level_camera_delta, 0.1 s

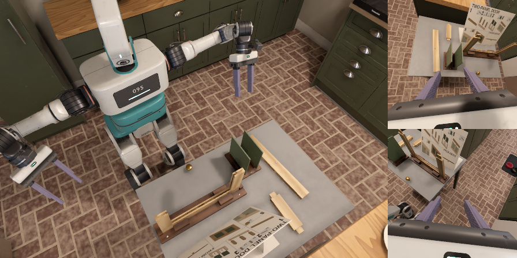R -445 819 303, 48 84 -26, -51 2 -86, 74. L 206 821 748, 7 84 -54, -76 -30 -57, 73. Base. Camera 1171, -2 83 56, 100 2 0

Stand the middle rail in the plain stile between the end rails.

R500500500500500500500 L499500501500500500500 B524499460
